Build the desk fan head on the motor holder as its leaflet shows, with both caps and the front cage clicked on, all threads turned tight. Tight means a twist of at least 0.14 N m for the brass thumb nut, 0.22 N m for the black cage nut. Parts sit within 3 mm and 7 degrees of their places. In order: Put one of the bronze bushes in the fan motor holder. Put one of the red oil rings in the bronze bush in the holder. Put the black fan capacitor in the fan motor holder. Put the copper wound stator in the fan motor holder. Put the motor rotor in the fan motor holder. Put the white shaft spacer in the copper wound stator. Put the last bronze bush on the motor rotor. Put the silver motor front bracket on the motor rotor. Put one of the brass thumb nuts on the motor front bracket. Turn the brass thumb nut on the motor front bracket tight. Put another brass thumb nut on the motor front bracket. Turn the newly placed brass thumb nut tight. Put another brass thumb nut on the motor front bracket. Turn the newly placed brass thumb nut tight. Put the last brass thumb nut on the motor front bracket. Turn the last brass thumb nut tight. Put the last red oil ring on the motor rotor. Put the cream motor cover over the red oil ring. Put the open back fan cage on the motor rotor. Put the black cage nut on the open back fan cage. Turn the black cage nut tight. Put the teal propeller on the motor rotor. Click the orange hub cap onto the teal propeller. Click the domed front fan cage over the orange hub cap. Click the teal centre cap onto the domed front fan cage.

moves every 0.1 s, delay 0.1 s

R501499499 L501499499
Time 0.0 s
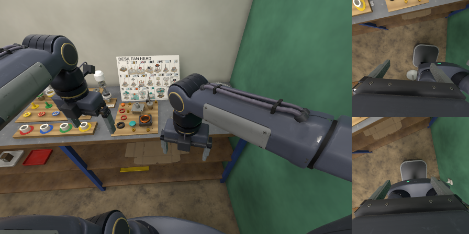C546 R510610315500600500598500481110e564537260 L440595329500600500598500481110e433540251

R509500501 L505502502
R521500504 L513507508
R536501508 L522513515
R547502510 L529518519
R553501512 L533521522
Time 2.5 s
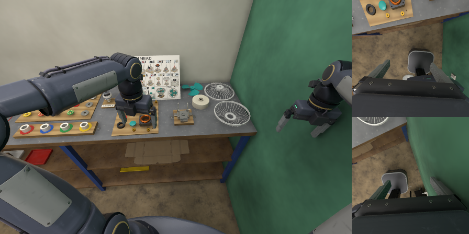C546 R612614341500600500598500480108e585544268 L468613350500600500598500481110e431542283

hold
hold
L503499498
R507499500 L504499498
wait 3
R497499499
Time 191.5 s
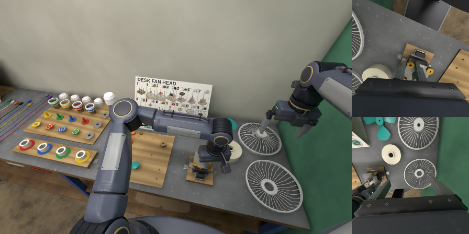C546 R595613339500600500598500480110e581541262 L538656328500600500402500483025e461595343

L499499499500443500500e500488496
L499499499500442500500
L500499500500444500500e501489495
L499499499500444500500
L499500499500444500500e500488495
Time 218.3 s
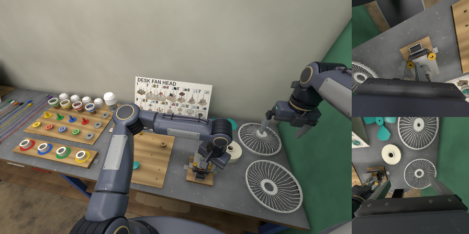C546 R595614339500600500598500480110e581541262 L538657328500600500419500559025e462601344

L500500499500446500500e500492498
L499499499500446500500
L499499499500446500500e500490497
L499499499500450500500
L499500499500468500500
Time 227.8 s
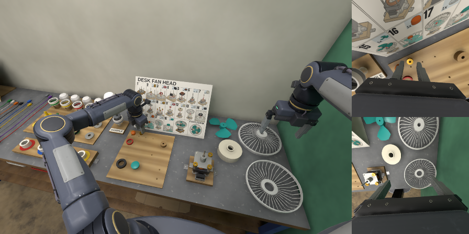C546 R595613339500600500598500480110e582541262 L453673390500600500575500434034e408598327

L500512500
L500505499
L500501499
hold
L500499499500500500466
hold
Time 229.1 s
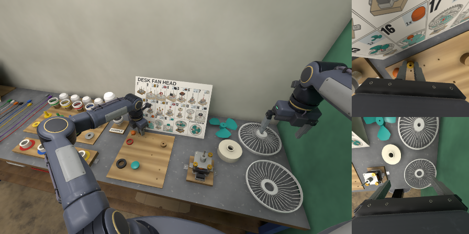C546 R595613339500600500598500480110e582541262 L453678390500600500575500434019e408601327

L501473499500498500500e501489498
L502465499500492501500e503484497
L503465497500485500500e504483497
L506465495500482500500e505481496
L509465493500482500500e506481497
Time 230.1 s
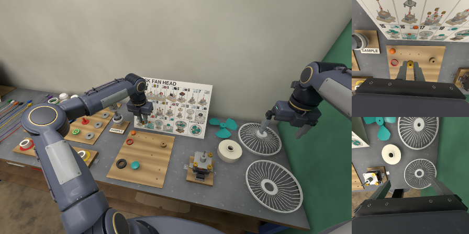C546 R595613339500600500598500480110e582541262 L462648384500600500598500478018e412584323

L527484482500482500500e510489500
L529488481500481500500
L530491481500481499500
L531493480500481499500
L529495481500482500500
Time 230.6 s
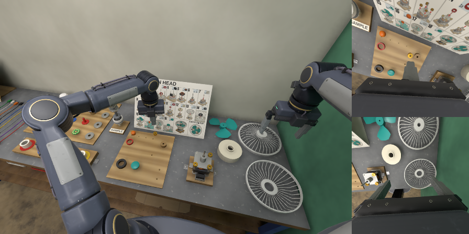C546 R595613339500600500598500480110e582541262 L477641375500600500599500512000e418576323

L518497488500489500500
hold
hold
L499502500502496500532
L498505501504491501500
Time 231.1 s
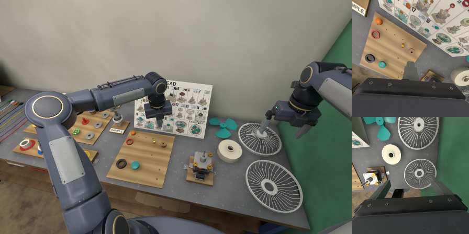C546 R595613339500600500598500480110e582541262 L484640371500600500597500526000e422573323

L497508501506487502500
L497510502507484503500
L496510502507483504500
L496510502507483504500
L495510502507483504500e506499502
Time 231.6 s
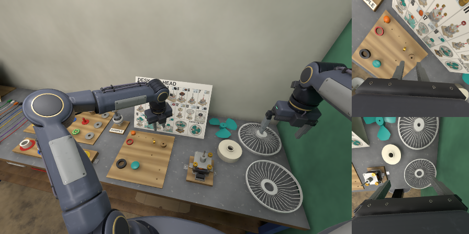C546 R595613339500600500598500480110e582541262 L482645373493599511586500551032e424570321

L495510502507483504500
L495511501506483505500
L496510501506483505500
L495510501505483506500
L494510501505483506500
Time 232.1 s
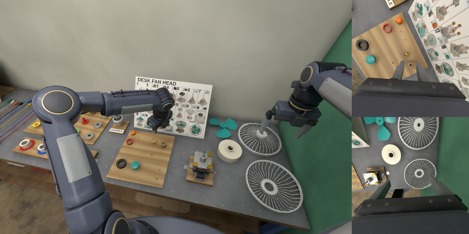C546 R595613339500600500598500480110e581541262 L480651374480596518566500575032e429569323

L495510501505483506500
L495510500505483507500e515507512
L495509500504483507500
L495510499503483507500
L495510499503483507500
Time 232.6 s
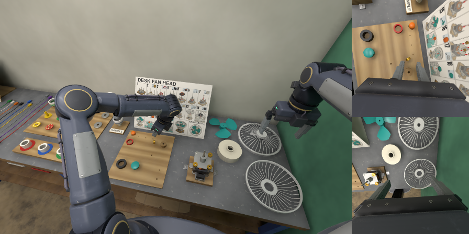C546 R595614339500600500598500480110e581541262 L477657375463591516538500592032e436571328

L495509499502483508500
L495510499502483508500
L495510499502483508500
L495509498501483508500e515517512
L495509498500483507500
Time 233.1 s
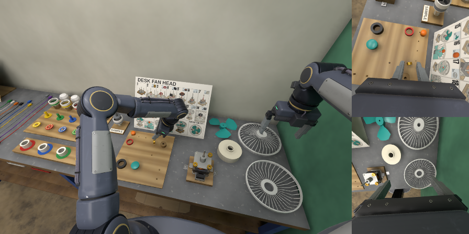C546 R595614339500600500598500480110e581541262 L474663375447584504508500600032e446577334

L496510498500485506500
L497508499500489505500
L498508498500494503500
L499508499
hold
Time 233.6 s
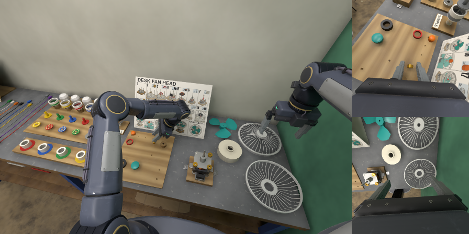C546 R595614339500600500598500480110e581541262 L473668374440579492487500599032e452584338

hold
hold
L501500500500499500500
L501502500500498500500
L501509500
L500515500
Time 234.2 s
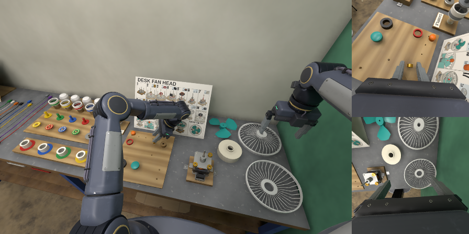C546 R595614339500600500598500480110e581541262 L473669374440579491486500599032e453585339

L499515499
L499513499500500500500
L500510499
L500507499
L500504499
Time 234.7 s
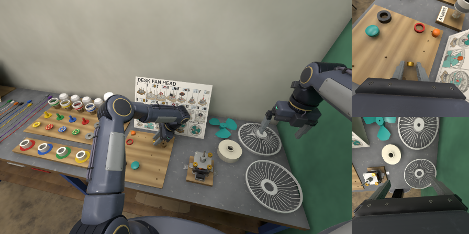C546 R595614339500600500598500480110e581541262 L473677375439579491485500599032e454589341

hold
hold
L500499499500500500468
hold
hold
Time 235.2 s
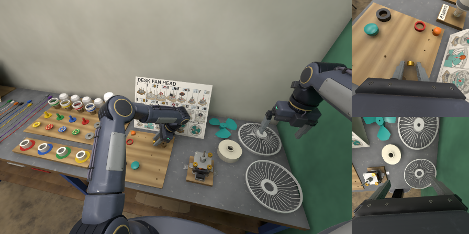C546 R595614339500600500598500480110e581541262 L473678374439579491485500599029e454590341

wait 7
L499500499
hold
hold
L499494499e496501500
L499488499e496496498
L499486500e498494497
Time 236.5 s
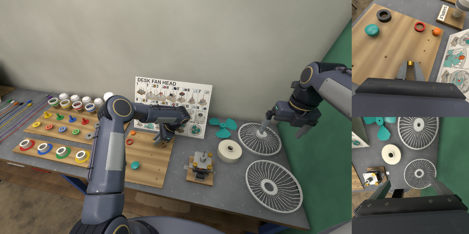C546 R595614339500600500598500480110e581541262 L473676374440579491485500599018e454590341

L499488499500500499500
L499493499501500495500
L497498498501500491500
L496501497502500486500
L495502496502500483500
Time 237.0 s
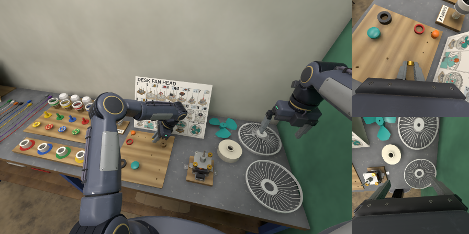C546 R595613339500600500598500480110e581541262 L472672374447584492486500599018e449585339

L496501496502500481500
L496501496502500481500
L496501496503500481500e461495485
L496501497503501481500
L496500497503500481500
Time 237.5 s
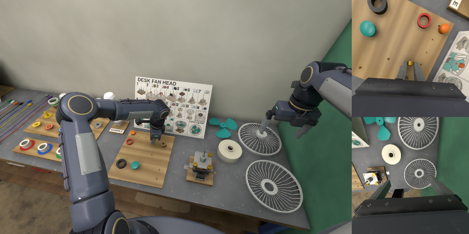C546 R595613339500600500598500480110e582541262 L470674372478598497486500599018e431580332

L496500496502500481500
L496499496502500481500
L496499497502501481500e465508481
L496499496503501481500e466511481
L497499496503500481500e466514480
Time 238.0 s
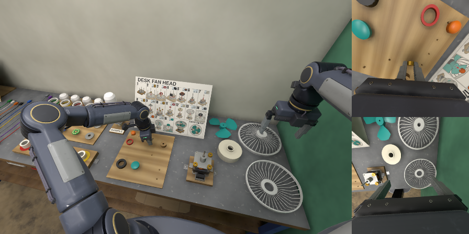C546 R595613339500600500598500480110e582541262 L468674371513599501487501599018e413581322

L497498496502500481500
L497498496502500482500
L497498497502500485500
L498499498501500489500
L499506498501500494500
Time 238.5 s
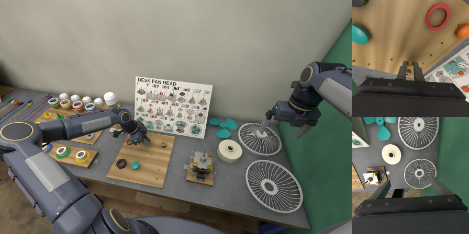C546 R595613339500600500598500480110e582541263 L467673370543590505487500599018e397589311

L500512498
L500512499
L500508499
L500503499
hold
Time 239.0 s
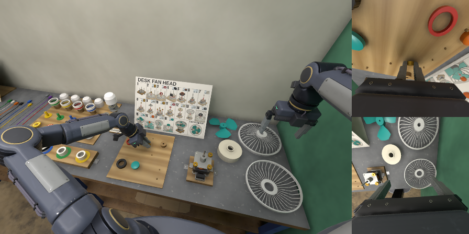C546 R595613339500600500598500480110e582541263 L467677370546589506487500599018e394593311

hold
L500503499499500501515
hold
hold
hold
L501500499501500500500
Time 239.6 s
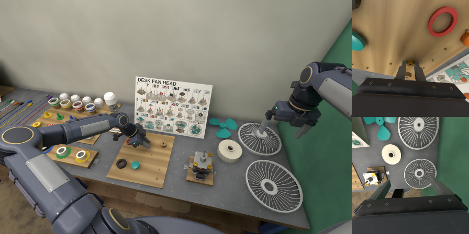C546 R595614339500600500598500480110e582541263 L466678370546589505487501599029e395593311

hold
L500499499
hold
hold
hold
L500491499500502501500
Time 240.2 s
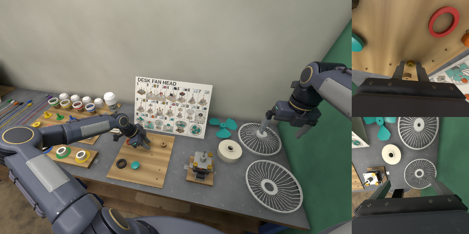C546 R595613339500600500598500480110e582541262 L467678370546589506487500599033e395593311

L500484499500504502500e501495499
L500485498500507503500
L500493498499511505500
L500497498500515506500
L500497498500517507500
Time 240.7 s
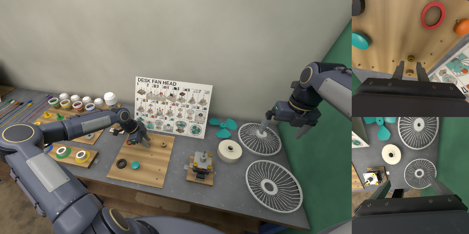C546 R595614339500600500598500480110e582541263 L467673369541591500501500600033e396592312

L499497497501518508500
L499497498502518508500e511500511
L499496498502518508500
L499496498502518507500
L499496499503518507500
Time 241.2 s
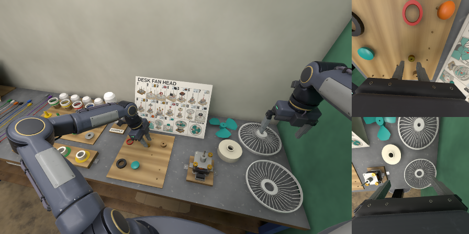C546 R595613339500600500598500480110e582541262 L466671369526596491533500594033e401590317

L499497499504518507500
L499496500504518507500e508498507
L499496500504519507500e507498506
L499496500505518506500e507497505
L500496500505517506500e506496503
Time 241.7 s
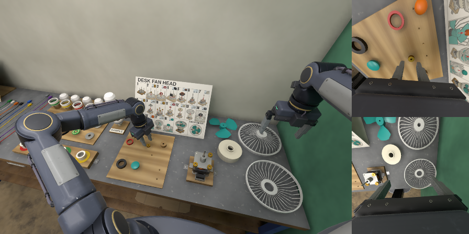C546 R595614339500600500598500480110e582541262 L465670369511599491563500578033e406588321

L500496500505516505500
L500497500505515504500
L499498500505513504500
L500499500504511503500
L500503500
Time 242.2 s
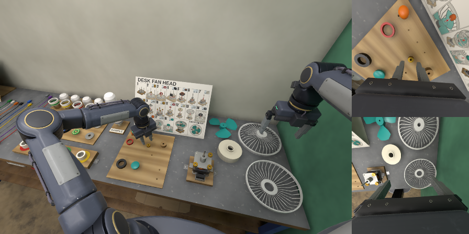C546 R595613339500600500598500480110e582541262 L465669369501600499582500558033e408586321

L500506499501502500500
L500505499
L500501499500500500500
hold
hold
L501509499
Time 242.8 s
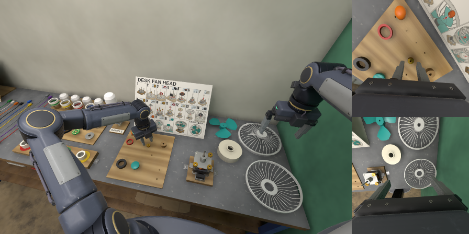C546 R595613339500600500598500480110e582541262 L465671369500600500584500555033e408586322

L501518499e500514507
L501518499
L500512499
L500506499
hold
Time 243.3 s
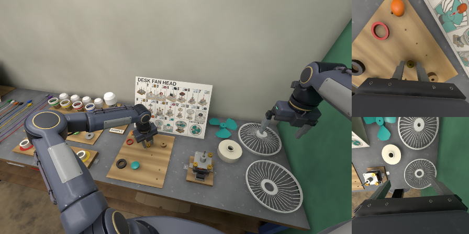C546 R595613339500600500598500480110e582541262 L465678369500600500584500555033e408590324

hold
L500499499500500500468
hold
hold
hold
hold
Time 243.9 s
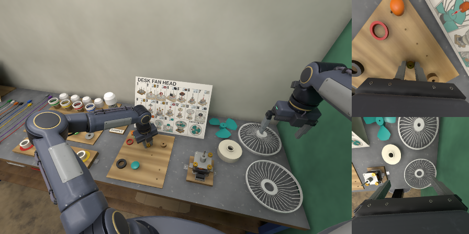C546 R595613339500600500598500480110e582541262 L465678369500600500584500555020e408591324

hold
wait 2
L500486499500498500500
L501472499500496500500
L504459498500494500500e503479491
L507453496500492500500e506477491
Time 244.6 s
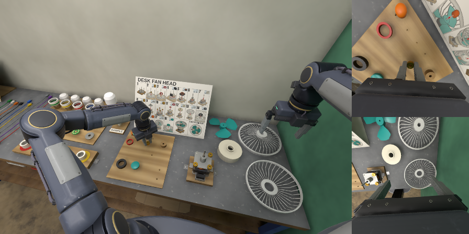C546 R595613339500600500598500480110e582541262 L466671369500600500581500558019e409587322

L513450494500490500500e509475491
L520453491500490500500e513477494
L528459488500490500500e517480498
L535465486500490500500e521483502
L542474483500490500500e524487507
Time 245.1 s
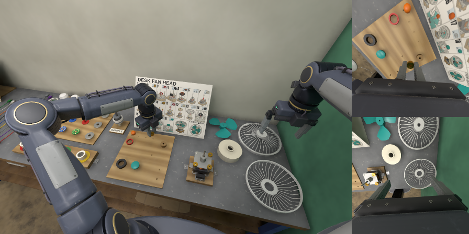C546 R595613339500600500598500480110e582541262 L476647365500600500570500572019e414574318

L545483481500490500500e526492511
L548491479500490500500e529495514
L548496480500490500500e532498515
L548499480500490500500e534499515
L549501480500489499500e536501514
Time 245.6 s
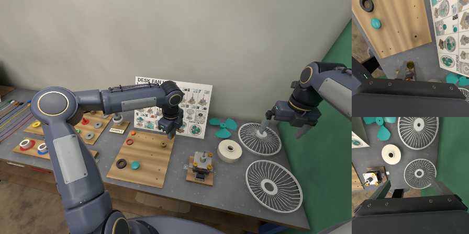C546 R595613339500600500598500480110e581541262 L500641356499600500555500583019e428570323

L549504480500489499500e538502514
L547506480500490500500e539504513
L539511483500491500500e534505511
L529517487501493499500e526508509
L514521493501496499500
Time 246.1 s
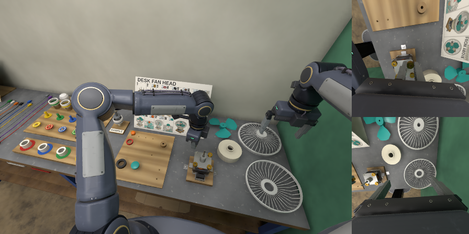C546 R595614339500600500598500480110e581541262 L524645347499600500539501592019e448571330

L504523497
L500517500
L499511499
L499504499
hold
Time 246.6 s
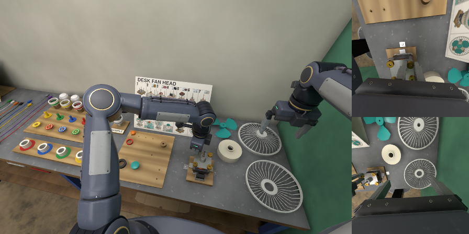C546 R595613339500600500598500480110e581541262 L526654345500600500537500593019e452574333

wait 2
L500500500
L500502500
L499504499
L499505499
L499505499
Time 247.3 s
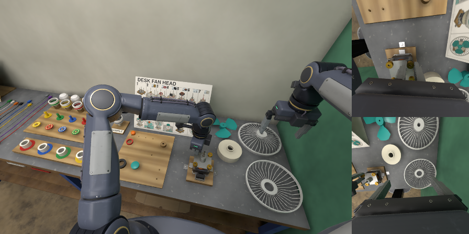C546 R595613339500600500598500480110e581541262 L526655346500600500537500593019e452575333

hold
hold
hold
L499499499500523500500e497510506
L500499499500546500500
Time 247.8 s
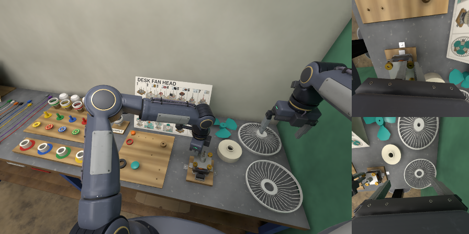C546 R595613339500600500598500480110e581541262 L526656346500600500537500593019e452575334

L500500500500556500500
L500499499500556500500e497516508
L499499499500556500500
L499500500500556500500e497516507
L499500499500558500500
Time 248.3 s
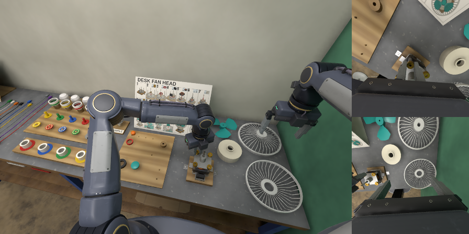C546 R595614339500600500598500480110e581541262 L526656346500600500597500525019e450583338

L499500499500556500500e498515506
L500499499500557500500
L500499499500558500500e499515506
L499499499500557500500
L499500499500557500500e500514505
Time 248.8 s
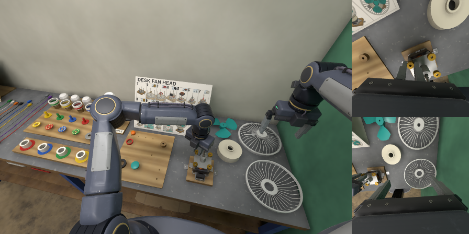C546 R595613339500600500598500480110e581541262 L527656346500600500570500428019e449590341

L500500499500556500500
L500500499501557500500e500513504
L500499499501558500500
L499499499500557500500e500511503
L499499500500556500500e500511503
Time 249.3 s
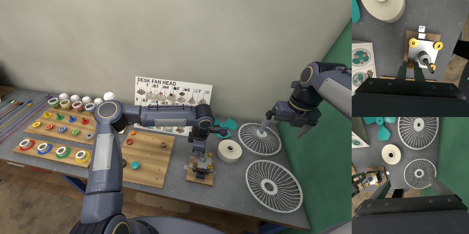C546 R595613339500600500598500480110e581541262 L526657346500600500472500404019e448596343

L499500500500556500500e500512503
L500499499500557500500
L499499499500557500500e500509502
L500499499500557499500e500513503
L499500499500557499500
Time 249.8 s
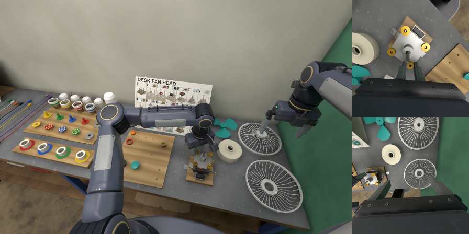C546 R595613339500600500598500480110e581541262 L526656346500600500403500475019e449601344

L499500499501556500500e502509502
L500499499501557500500
L500499499500557500500e501507501
L500499499500553500510
L499500499500533500506e501506501
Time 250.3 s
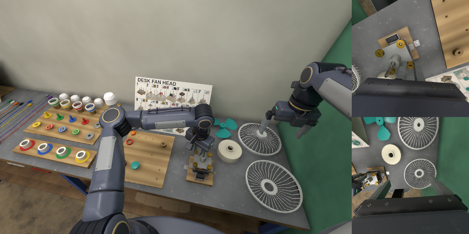C546 R595613339500600500598500480110e581541262 L526656346500600500430500571019e449606345

L499499499500513500500
hold
L500499499500496500500
L500499499500477500500
L500499499500456500500e498494499
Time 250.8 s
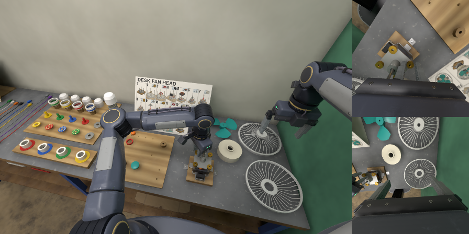C546 R595613339500600500598500480110e581541262 L526656346500600500452500588025e449607345

L499499499500445500500e498495499
L499500499500443500500
L500500499500443500500e500494499
L500499499500444500500
L499499500500443500500e501494499
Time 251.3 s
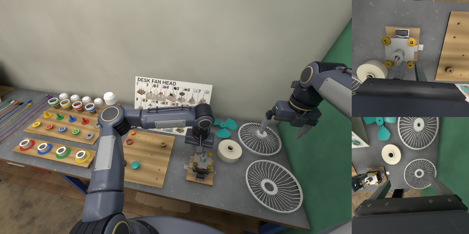C546 R595613339500600500598500480110e581541262 L527656346500600500401500514025e449603344

L499499500500444500500
L499500499500444500500e500492498
L499499499500444500500
L500499499500442500500e501492498
L500499499500442500500
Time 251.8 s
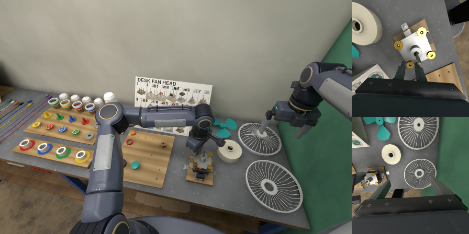C546 R595614339500600500598500480110e581541262 L526657346500600500437500422025e448598343

L500499499500443500500e501490497
L499499499500444500500
L499499499500443500500e501490497
L499499499500443500500
L499499499500443500500e502490497
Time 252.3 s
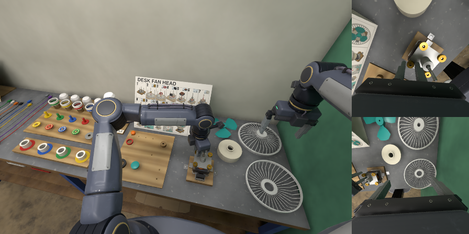C546 R595613339500600500598500480110e581541262 L526656346500600500536500407025e448593341

L500499499500443500500
L500499499500443500500e502489496
L500499500500443500500
L499500500500443500500e502488495
L499499499500443500500
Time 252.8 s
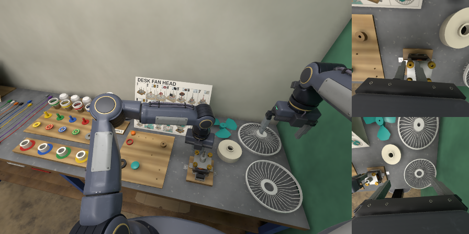C546 R595614339500600500598500480110e581541262 L527657346500600500599500485025e450586339

L499499498500444500500e502488494
L500499499500443499500
L500499499500444500500e503488494
L499499499500447500500
L499499500500467500500
